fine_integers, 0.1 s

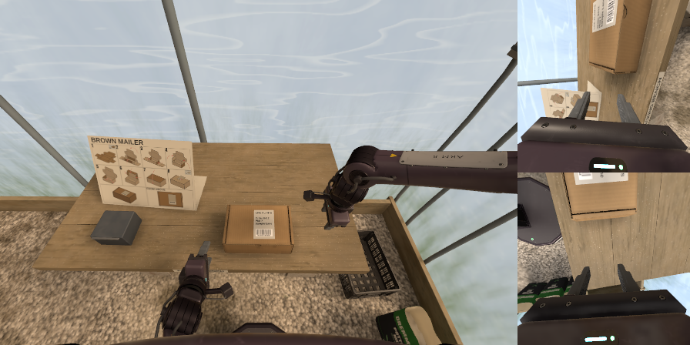R 468 -222 996, 14 0 -99, 99 -2 14, 50. L 368 160 960, 85 -2 -53, -53 1 -85, 50. Base. Head 0 49. Camera 132 0 1618, 65 0 -76, 0 -100 0
46815,-22182,99571,21737,21279,1468,5039,36761,15974,95973,-15912,16278,-9039,4972,0,0,0,4,8609

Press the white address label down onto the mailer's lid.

done
